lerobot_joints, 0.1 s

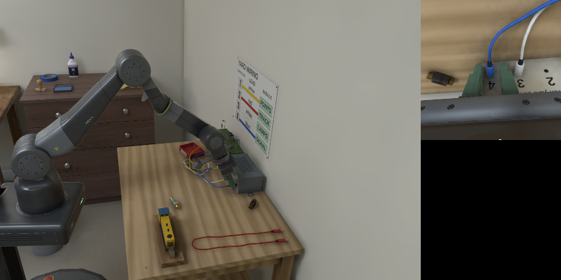R joints -15 57 70 -4 29 7, 737 109 39, 39 7 -92, -19 98 0, 24. Torso joints 464. Base. Camera 533 -1015 815, 9 88 -46, 100 -8 4
{"j1.pos": -15.1, "j2.pos": 57.1, "j3.pos": 70.4, "j4.pos": -3.7, "j5.pos": 29.1, "j6.pos": 6.8, "grip.pos": 22, "t1.pos": 464.4, "forward.pos": 0.0, "left.pos": 0.0, "turn_left.pos": 0.0}

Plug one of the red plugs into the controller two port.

{"j1.pos": -15.0, "j2.pos": 56.6, "j3.pos": 70.7, "j4.pos": -3.6, "j5.pos": 29.3, "j6.pos": 6.6, "grip.pos": 22, "t1.pos": 464.5, "forward.pos": 0.1, "left.pos": 0.0, "turn_left.pos": 0.0}
